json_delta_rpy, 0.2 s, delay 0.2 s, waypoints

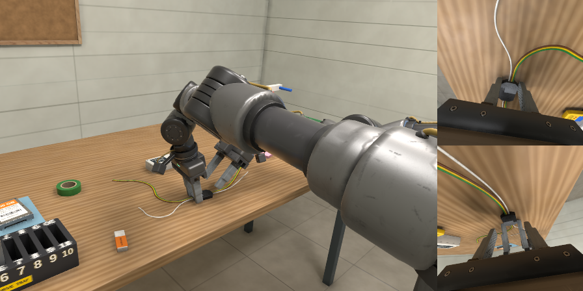R 689 63 48, 6 67 -74, -100 9 0, 58. L 694 119 15, -2 -24 -97, 100 -9 0, 34. Camera 34 578 473, 73 -58 -36, -61 -79 6

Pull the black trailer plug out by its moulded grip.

{"right": {"position": {"x": 1.1, "y": 8.6, "z": -21.8}, "rotation": {"roll": -0.1, "pitch": 0.0, "yaw": -0.1}, "grip": 0.44}, "left": {"position": {"x": 0.0, "y": -0.1, "z": 0.1}, "rotation": {"roll": 0.2, "pitch": 0.1, "yaw": 0.5}, "grip": 0.00}}
